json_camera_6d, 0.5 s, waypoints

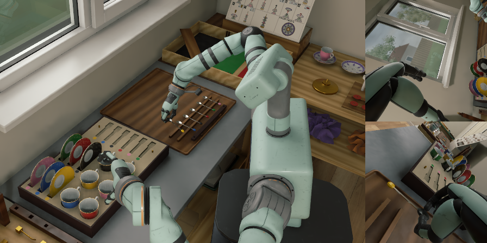R -55 -4 1849, -6 76 65, -64 47 -61, 4, tips 15 26 90, 15 50 91, 5 37 54. L -178 136 1081, -59 34 73, 14 94 -32, 81, tips 13 10 103, 18 -89 104, 3 -90 105. Camera 1259, 7 -77 -64
{"right": {"position": [-0.055, -0.004, 1.849], "rotation": [0.770, 0.449, -0.454, -0.635, 0.467, -0.615], "gripper": 0.004, "thumb": [0.015, 0.026, 0.090], "index": [0.015, 0.050, 0.091], "middle": [0.005, 0.037, 0.054]}, "left": {"position": [-0.178, 0.136, 1.081], "rotation": [0.792, 0.083, 0.605, 0.145, 0.937, -0.317], "gripper": 0.081, "thumb": [0.013, 0.010, 0.103], "index": [0.018, -0.089, 0.104], "middle": [0.003, -0.090, 0.105]}}

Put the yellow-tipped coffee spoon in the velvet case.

{"right": {"position": [-0.134, -0.011, 1.817], "rotation": [0.329, 0.625, -0.708, -0.942, 0.166, -0.291], "gripper": 0.000, "thumb": [0.015, 0.033, 0.087], "index": [0.016, 0.044, 0.089], "middle": [0.005, 0.037, 0.054]}, "left": {"position": [-0.179, 0.136, 1.081], "rotation": [0.791, 0.083, 0.607, 0.145, 0.937, -0.318], "gripper": 0.081, "thumb": [0.013, 0.010, 0.103], "index": [0.018, -0.089, 0.104], "middle": [0.003, -0.089, 0.105]}}
